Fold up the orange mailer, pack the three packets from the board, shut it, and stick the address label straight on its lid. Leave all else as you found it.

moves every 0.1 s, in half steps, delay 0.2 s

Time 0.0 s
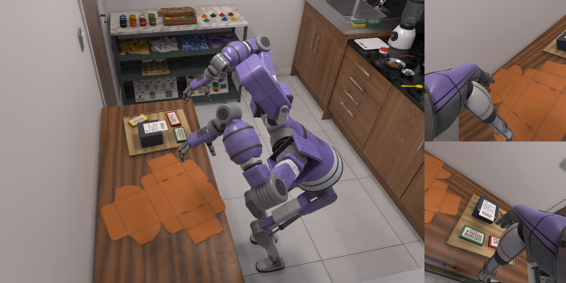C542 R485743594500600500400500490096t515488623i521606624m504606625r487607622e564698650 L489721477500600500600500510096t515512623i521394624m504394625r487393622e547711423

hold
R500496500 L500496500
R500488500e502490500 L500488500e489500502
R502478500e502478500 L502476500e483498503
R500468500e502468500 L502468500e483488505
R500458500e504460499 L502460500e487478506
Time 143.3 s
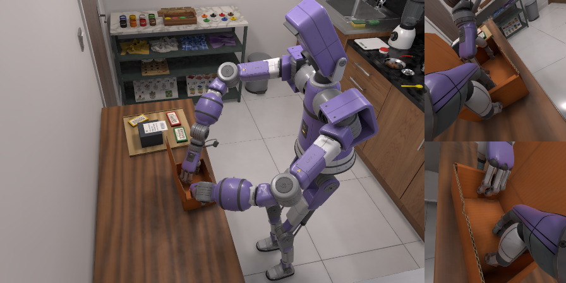C542 R483791511504600506453507412048t515515624i521578625m504579625r487579621e521698582 L492788473500600501532501405018t516464622i521432626m505430625r487431621e563717431

R544438502493524505500
R552454491491530506500
R557464478491532506500
R561476466491532506500
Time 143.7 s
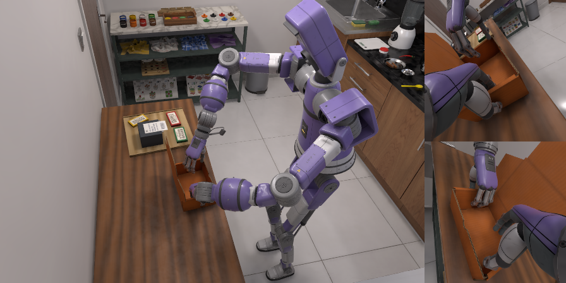C542 R488774514501600502443502418060t515510624i521585625m504584625r487585621e522689594 L492788472500600501532501405016t516463622i521433625m505432625r487432621e563717431

R566488453492532509500
R566498441492532509500e495550450
R559508423495528507500e490550419
R546514413495526505500e492548399 Lt503473487i499520494m500505499r501503500
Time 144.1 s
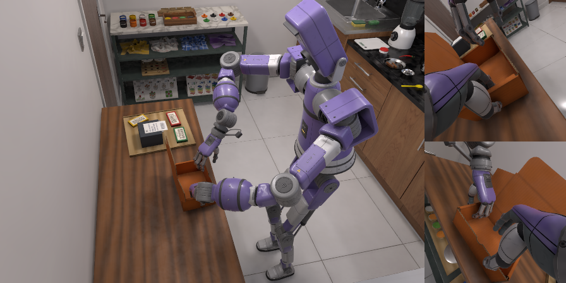C542 R501768507494600496425493434060t515510624i521585625m504584625r487585621e524697597 L492788472500600501532501405013t516462622i521435625m505433624r487433621e563717431

R538520405497524504500e499548386
R529518418497518504500e504540399
R517512452500510502500 Lm500504499r500503499
Lt503475487i499520493m500505499r500503499
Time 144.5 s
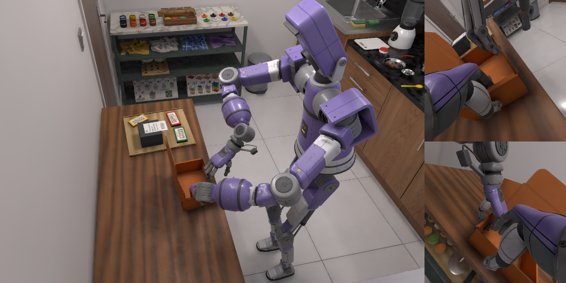C542 R511770490489599493414487450060t515510624i521585625m504584625r487585621e523707578 L492788472500600501532501405010t516460621i521436625m504435624r488434621e563717431

hold
Li499520493m500505499r500503499
hold
Lt504476487m500505498
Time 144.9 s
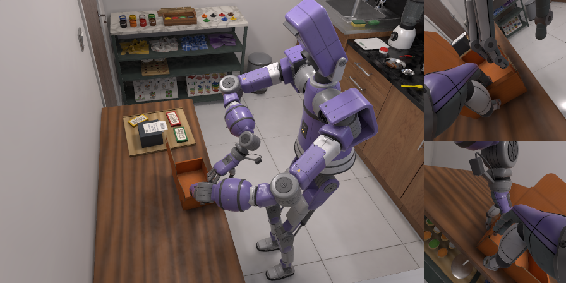C542 R513771484488599494412486454060t515510624i521585625m504584625r487585621e523710570 L492789472500600500532500405004t516457621i521439625m504437624r488436621e563717431

R500502498
hold
hold
hold
R492514499500502500500
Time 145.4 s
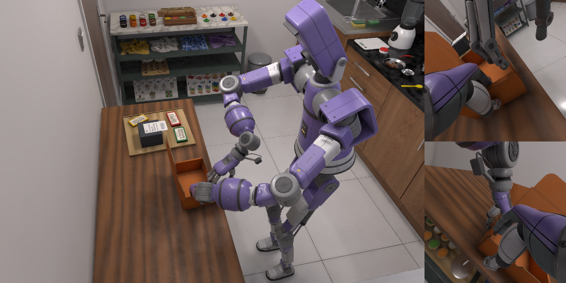C542 R513772483488599494412486454060t515510624i521585625m504584625r487585621e523710570 L492789473500600501532501405004t516457621i521439626m504437624r488436621e563717431

R484526497
R486526497500502500500
R492520499 Lt504475487i499521492r500502500
R498516500
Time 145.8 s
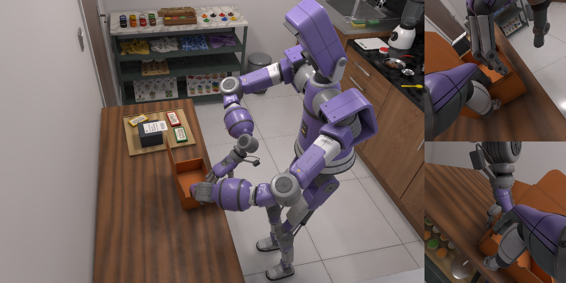C542 R511774483488599494412486455060t515510624i521585625m504584625r487585621e524711570 L492789473500600501532501405004t516457621i521439625m504437624r488436621e563717431

R500514500
R502516502 Lr500503499
R500520502
hold
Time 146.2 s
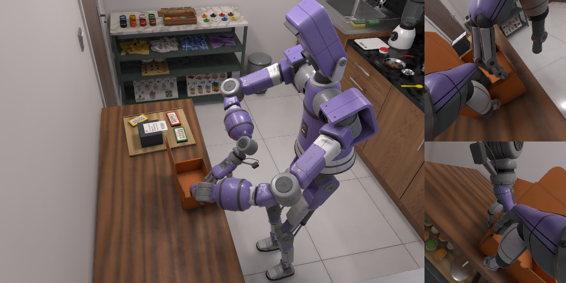C542 R510777483487599493412485455060t515510624i520584625m504584625r487585621e525713569 L492789473500600500532500405004t515457621i519439626m504437624r488436621e563717431

hold
hold
Ri502500501
Rt500504500i501497500m500497500r500497500 Lt504481491i501516494m500504499
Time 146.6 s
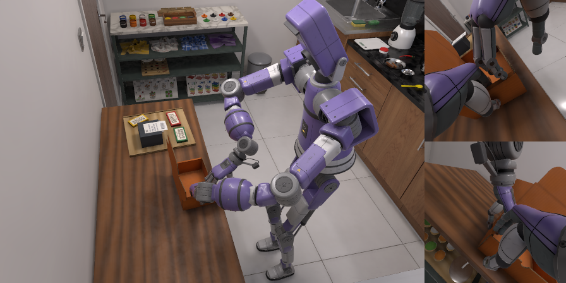C542 R510777483485599492412483455059t515510624i520584625m504584625r487585621e525714569 L492789473500600501532500405004t515457621i519439626m504437624r488436621e563717432

Rt500506500i501494500m500495500r500495500 Lt501493498i500506499m500501500r500501500
Rr500495500 Lt500501500i500499500m500499500r500499500
Rt500505500i501494501m500495500r500495500 Lt500501500i499499500m500499500r500498500
Rt500504500m500495500r500495500 Lt500501500i499498500m500498500r500498500
Rr500496500 Lt500502500i499498500m500497500r500497500
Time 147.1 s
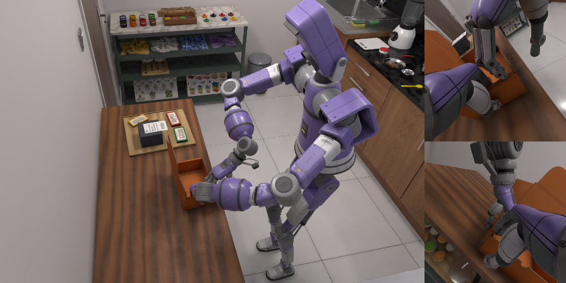C542 R510777482485599492412483455052t515514624i520583624m504580625r487580621e525714569 L492789473500600501532500405006t515458622i520438626m504436625r488436621e563717431

Rt500503500 Lt500508501i500494500m500494500r500494500
Lt500519502i501488499m500489500r500489500
Rt500501500 Lt500523502i502486499m500484500r500487501
Rt500499500i500499500 Lt500523501i501485499m500483500r500485501
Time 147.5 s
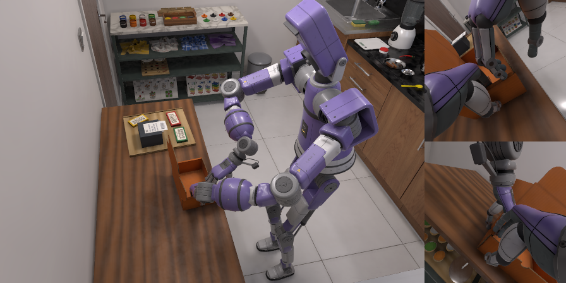C542 R510777482485599492412483455046t515518624i521583625m504575625r487576621e525714569 L492789473500600500532500405013t515461622i519434626m504433625r487432621e563717431

Rt501508499i500494500m500498500 Lt500515501i501490500m500489501r500489500
Rt502520496i500488499m500494499 Lm500496500r500495499
Rt503531491i500480498m500491498 Lm500502500r500500499
Rt502523493i500480498
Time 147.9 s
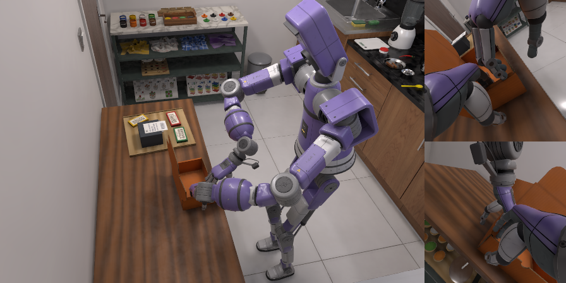C542 R510777482485599492412483455044t515520624i520583625m504574625r487575621e525714569 L492789473500600500532500405057t515487624i520417625m504414625r487415622e563717431

Rt498482504i501491501m500505501
Ri501492500
Ri501491500
Ri500489500
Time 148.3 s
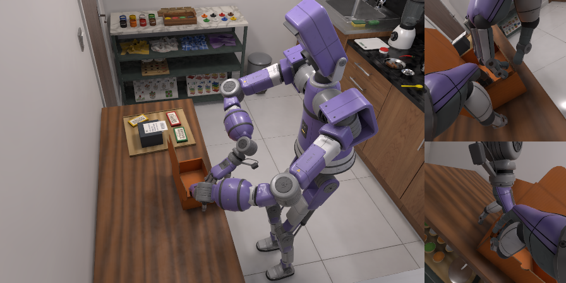C542 R509777482485599492412483456015t517543619i521579625m504567624r487575621e525714569 L492789472500600500532500405060t515491625i521416625m504416625r487415621e563717431

Ri500487499
Ri500486499
R507516505i500485498 L500492500
R508498510506498491500i500484498 L499456504500498500500e502470478
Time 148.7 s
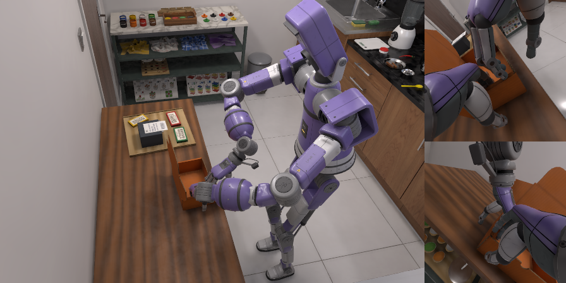C542 R509777482485599492412483456043t515519625i521581626m504574625r487575621e525714569 L492789473500600500532500405060t515491625i521416625m504416625r487415621e563717431

R508480514506494489500i500483498 L501418506500492500500
R496470520506490491500i500486498e487462524 L508414501500484498500
R485466526505486493500i500503501e486456532 L515438495503476494500
R478478531505480493500i500509501e489460541 L518458489505470493500
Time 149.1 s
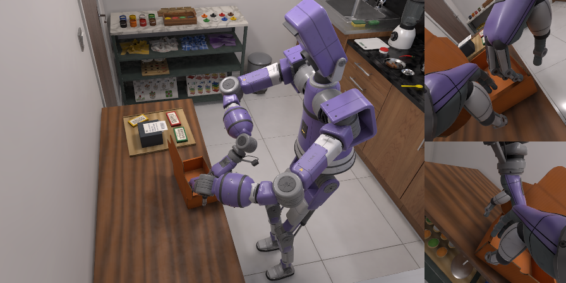C542 R511775484489599494412487454036t515519625i521567624m504574625r487575621e524712571 L492780473500600500535500406060t515491625i521416625m504416625r487415621e564712427

R474494532505476493500i500510501e494468542 L519474487508466491500
R470498533507474493500 L519476485508464491500
R467500537507474493500 L521480486508462491500
R467504537505474493500 L521482486508462491500
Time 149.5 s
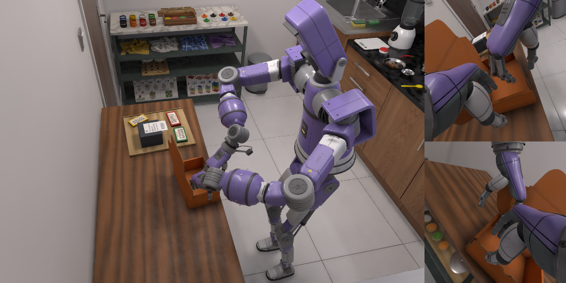C542 R506770491494600497420493440039t515519625i521573625m504574625r487575621e522704579 L496769471504600504556501417060t515491625i521415625m504416625r487415621e570706419

R465502536505474495500 L519482485508464491500
R465500536505472495500 L515482482508464491500
R465502536505474495500 L514484478508464491500
R465500538505474495500e496458511 L511488476510464492500
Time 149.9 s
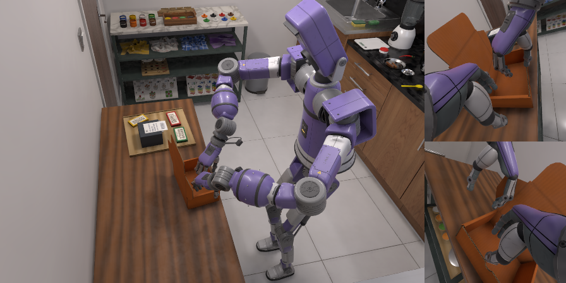C542 R499770498498600501433499426040t515519625i521574625m504574625r487575621e521697586 L500765468508599511576501435060t515491625i521415625m504416625r487415621e577703413

R465502536507474495500e495458505 L507494473511464494500
R465502534507474495500 L505500470513464496500
R466506528505474493500 L502504468513464496500
R468520519505478495500 L500504465515464497500
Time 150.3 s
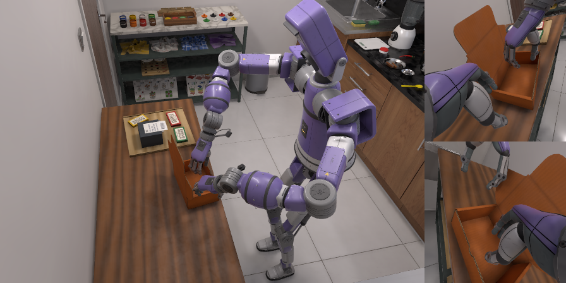C542 R493770505501600504446504416040t515519625i521574625m504574625r487575621e521689590 L502762464509598519589501454060t515491625i521415625m504416625r487415621e583701409

R472540507503486496500 L500504467515464497500e526492489
R481562494 L500502467513464496500
R482570487500498500500 L498500467513464496500
R489574484 L498504469513464496500
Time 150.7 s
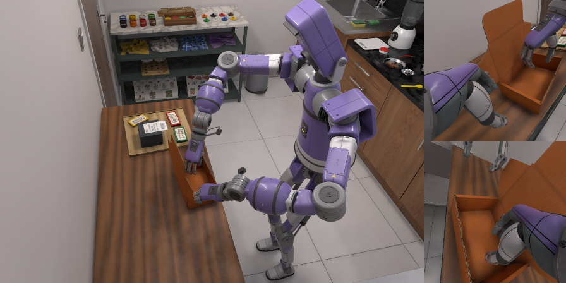C542 R485776509504600508460509409040t515519625i521574625m504574625r487575621e520690587 L502763457504595532598502482060t515491625i521415625m504416625r487415621e589700406

R490562486 L489502472513466498500
R496548491e503530474 L466504473510468502500
R498534498 L440508473505472507500
R498526500 L415512476500476510500
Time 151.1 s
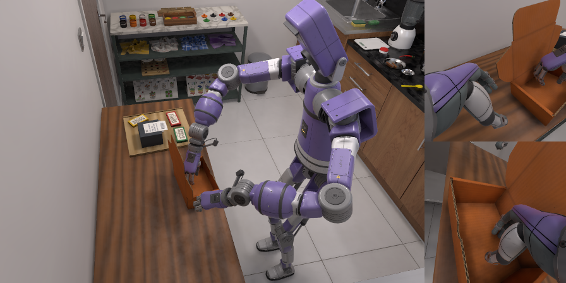C542 R483790506504600508461509408040t515519625i521574625m504574625r487575621e521701580 L500763451496591541600501507060t515491625i521415625m504416625r487415621e593700405

R498524502 L408510481498480510500
R502522502 L437508490499488508500
Ri500504501
Rm500504502 L494502497
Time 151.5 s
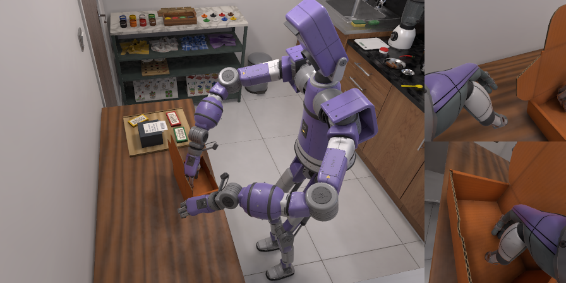C542 R482793505503600506460507408037t515519625i521571624m504572624r487575621e522704578 L483764446484590540597507523060t515490625i521415625m504416625r487415621e585704409

Ri499506502m500505502
Ri499507502
Rm500506502 L499500508500498500500
Ri500508502m500506502 L509502542500494498500
Ri500509502m500507502 L519504577500490498500
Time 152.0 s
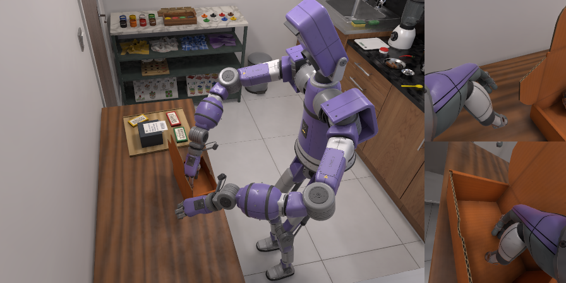C542 R482793505503600505460506408037t515519625i521570624m504572624r487575621e522705578 L482765446483590540597508524060t515490625i521415625m504416625r487415621e583706410

Ri500510503 L531502575500490500500e508520503
Ri500511503m500507503 L540500550e517510495
Rm500507502 L546500535e524506492
Ri499512501 L545502535500500500500e523508494
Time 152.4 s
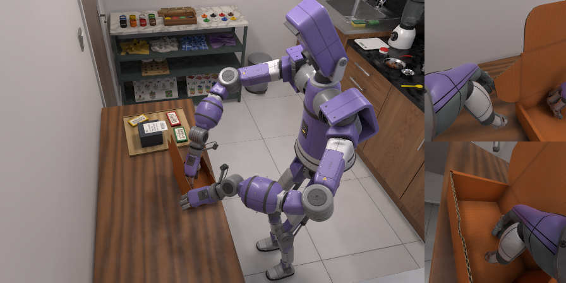C542 R482793505503600505460506408037t515519625i521571625m504572625r487575621e522704578 L485765457482590539596507529060t515490625i521415625m504416625r487415621e584709412

Ri499513501 L539504544e513512498
L527506550i501502500
Ri500514501 L514504559i501504500
Ri500515501 L497500562i502504500
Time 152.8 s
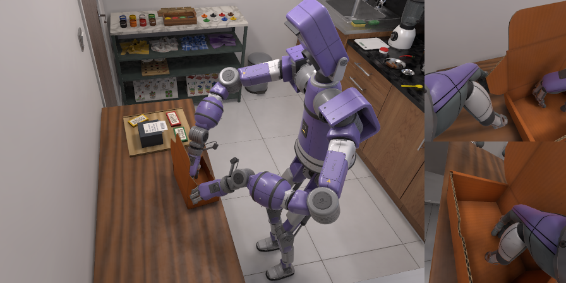C542 R483793505503600505461506408038t515519625i521570626m504575625r487575621e522704578 L495765466480590538595508531062t515490625i520413625m504416625r487415621e588711410

Ri500516501 L479500561i502504500
Rm500504502 L468500553i502505500
Ri500517500 L473500534
L488500508
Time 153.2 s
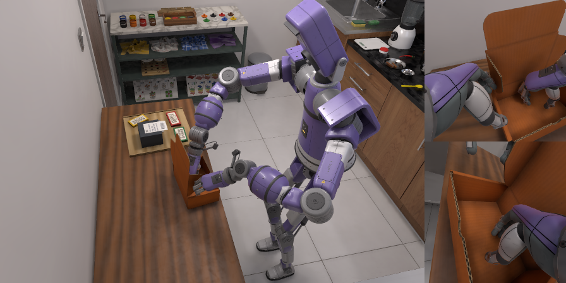C542 R483793505503600505460506408039t515519625i521571625m504575625r487575621e522704579 L497766476480590538595508531061t515491625i520414625m504416625r487415621e583716415

L507500473i501499500
Rm500503502 L518498444i501498500
L515496428i500497500e542466461
L509490426498502500500i500497501e535460466
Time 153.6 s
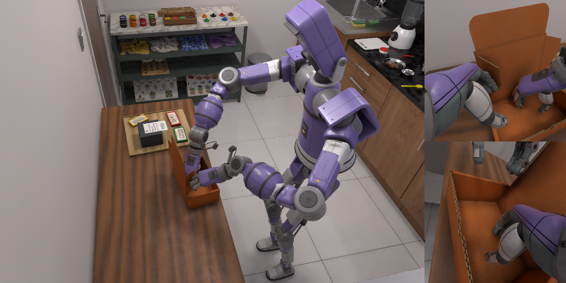C542 R482793505503600505461506408042t515519625i521576625m504575625r487575621e522704579 L494766480480590538595508530058t515491625i522419625m504416625r487415621e581717416

Ri500510501 L521468443490506498500i499498500
Ri500509501m499503502 L535448464485510495500
Ri500508501 L528460481487508496500
L509484494
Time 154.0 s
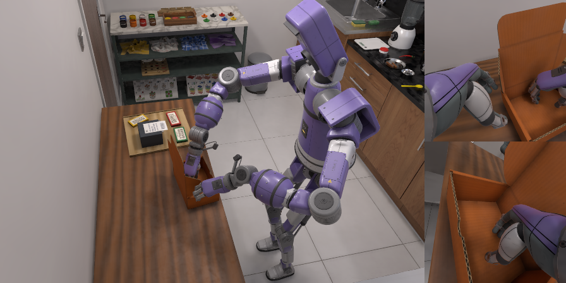C542 R482793505502600505461506408042t515519625i521578625m505575625r487575621e522704579 L497764467481591537595508529060t515491625i522416626m504416625r487415621e589709409

R503522505507500497500i500507501m499503501
Ri500506501
R503522507
Ri500505501
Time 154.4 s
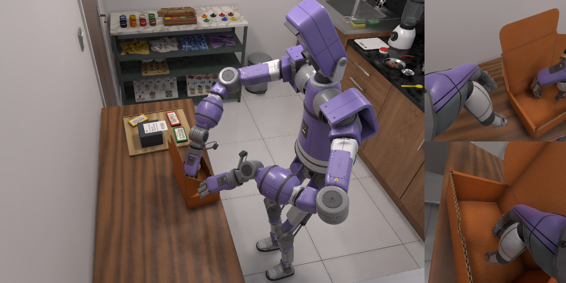C542 R482793505502600505461506408042t515519625i521577625m504574626r487575621e522704579 L503757464484594531597508525060t515491625i521416625m504416625r487415621e592705407

hold
Ri500504501 L496502497
hold
Ri500503501m500503501 L496504497
hold
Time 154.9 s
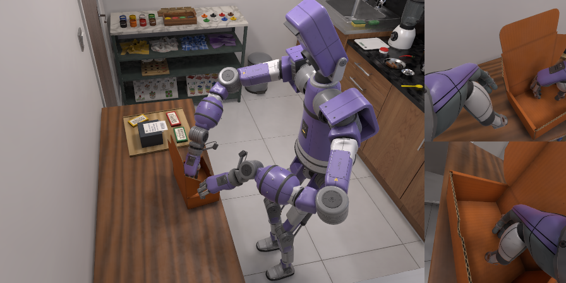C542 R482793505503600505461506408042t515519625i521577626m504575626r487575621e522704579 L502757464484594531597508525060t515491625i521416625m504416625r487415621e592705407

Ri500502501
hold
L495478507496502499500t500495500i500506500m500505500r500506500
Ri500502501 L487440518488504498500t500489500i500512500m500511500r500512500
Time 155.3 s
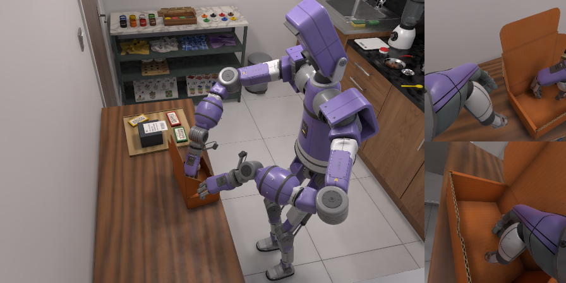C542 R482793505503600505461506408041t515519625i521576626m504575626r487575621e522704579 L502757463484594531597508525060t515491625i521416625m504416625r487415621e592705407

Ri500501500m500502500 L481412525482504497500t500489500i500512500m500512500r500512500
L480404529481504494500t500489500i500511500m500512500r500512500e445462514
L472408531480504496500t500495500i500505500m500505500r500504500e435460523
L459414535480504498500t500497500i500504500m500504500r500504500e424462535
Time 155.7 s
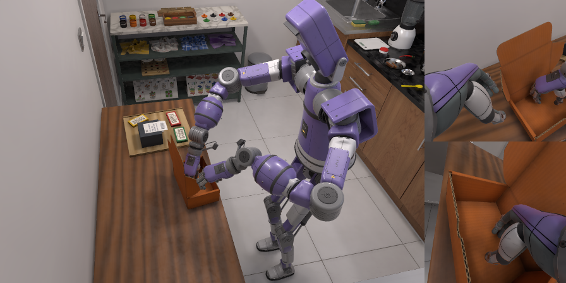C542 R482793505503600505460506408041t515519625i521576626m504575626r487575621e522704578 L500747466486596525597509522042t515482625i521426625m504425625r487425621e587702408

Ri500500501 L442428540480502498500t500500499i500501500m500501500e416468550
Rm500501501 L427440544480500500500t501492498i500505499m500503499e410468561
Ri500499501 L421456542479500502500t500498500i500501500m500501500
L422464539481500505500t501494499i500503499m500502499
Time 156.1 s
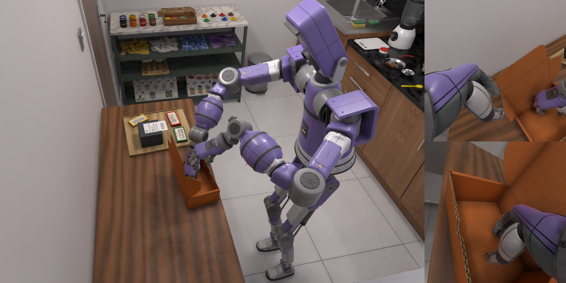C542 R482793505503600505460506408042t515519625i521576626m504576625r487575621e522704578 L491727474488599510598510518030t515476624i521432625m504432625r487432621e571694415

L429480530484498507500t501488497i500507498m500504499
Ri500499500m500501500 L444510516493498507500t500501501i500498501m500499501
Rm500500499 L462532505497500506500m500498501
L482540499t499508502
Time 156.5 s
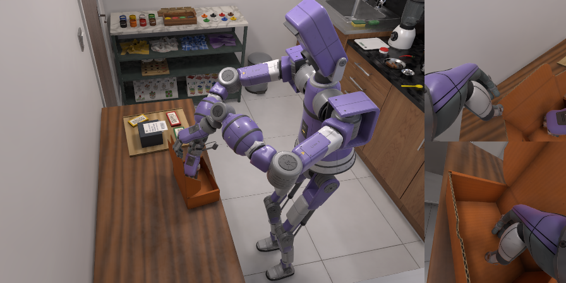C542 R482793505502600505460506408041t515519625i521575626m504575626r487575621e522704578 L477721480486599498597514518019t516469623i521437624m504434624r487432621e556689428

L494542499
Rm500499500 L498546502
Ri500499500 L498534502
Ri500498500 L498520500
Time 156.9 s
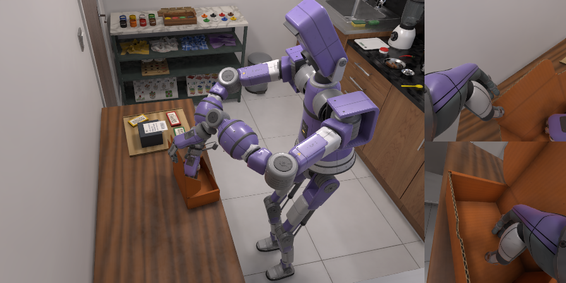C542 R482793505503600505460506408041t515519625i521575625m504575625r487575621e522704578 L472729481483599497597517517026t515474624i521433626m504433625r487432621e555693430

L498504500
hold
hold
hold
Ri499497501
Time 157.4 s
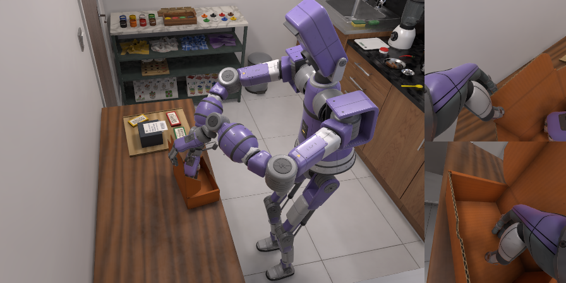C542 R482793505503600505460506408041t515519625i521575625m504574625r487575621e522704578 L472732481483599497597517517027t515474624i521433626m504432625r487432621e555696430

L500502502
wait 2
Ri500497500
hold
Lt500497500i500504500m500503500r500502500
Lt500495500i500507500m500505500r500504500
Lt500495500m500505500
